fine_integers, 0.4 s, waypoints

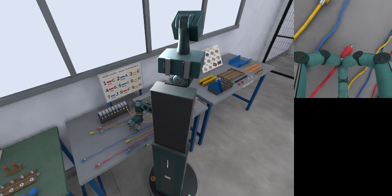R 8 400 40, -32 45 -83, 46 84 28, 4, tips 0 -13 136, 7 4 134, -9 5 137. Base. Camera -661 -160 1030, 69 39 -62, 43 -90 -8
751,39953,4007,-5628,-25923,-5429,400,0,-1276,13634,658,380,13430,-913,527,13658,0,0,0

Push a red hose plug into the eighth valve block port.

2482,41538,5308,-8149,-25305,-6278,0,0,-868,13452,541,270,13331,-405,222,13289,84,0,3
